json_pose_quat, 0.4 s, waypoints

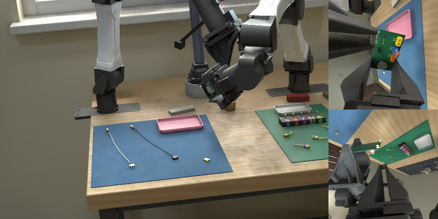R 294 16 977, 37 41 -83, -84 54 -10, 10. L 332 -35 929, -44 -73 -53, 30 43 -85, 45. Camera 1590 -248 1398, -93 7 -37, 11 99 -7
{"right": {"position": [0.294, 0.016, 0.977], "rotation": [0.273, -0.472, 0.834, 0.092], "gripper": 0.010}, "left": {"position": [0.332, -0.035, 0.929], "rotation": [0.122, -0.249, -0.838, 0.470], "gripper": 0.045}}

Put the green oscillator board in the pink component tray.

{"right": {"position": [0.295, 0.015, 0.957], "rotation": [0.276, -0.471, 0.833, 0.090], "gripper": 0.006}, "left": {"position": [0.332, -0.035, 0.928], "rotation": [0.122, -0.249, -0.838, 0.469], "gripper": 0.035}}
